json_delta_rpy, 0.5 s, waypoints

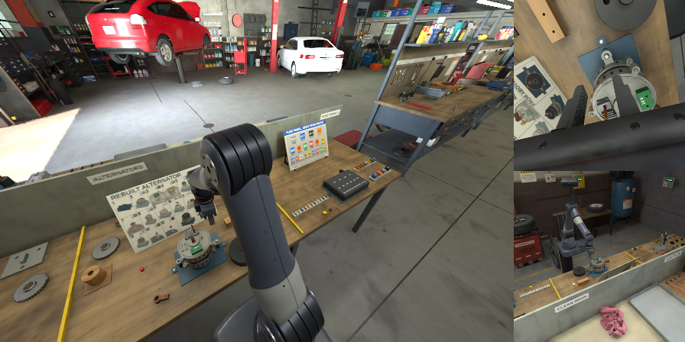R 486 61 217, 1 0 -100, -99 10 -1, 37. Base. Camera 15 111 821, 67 -39 -63, -50 -87 0

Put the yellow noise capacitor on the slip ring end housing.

{"arm": {"position": {"x": -36.9, "y": -185.5, "z": -45.3}, "rotation": {"roll": -0.2, "pitch": 0.1, "yaw": -15.9}}}
